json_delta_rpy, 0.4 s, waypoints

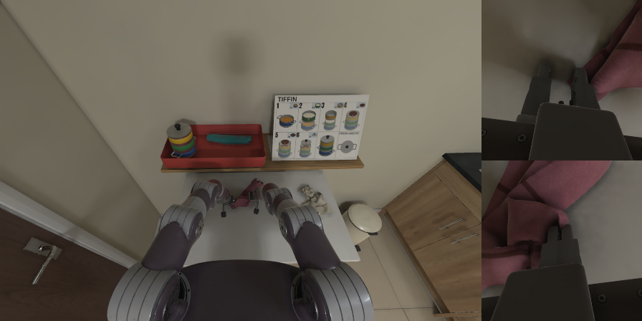R 596 -91 18, 40 6 -91, 4 -100 -5, 2. L 563 78 17, 29 -7 -95, -22 -97 0, 25. Base. Head 0 48. Camera 21 0 1012, 67 0 -74, 0 -100 0

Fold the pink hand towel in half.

{"right": {"position": {"x": -7.0, "y": -4.9, "z": 11.2}, "rotation": {"roll": 0.5, "pitch": 0.2, "yaw": 0.0}, "grip": 0.00}, "left": {"position": {"x": -0.1, "y": 0.0, "z": -2.1}, "rotation": {"roll": 0.1, "pitch": 0.0, "yaw": 0.1}}}
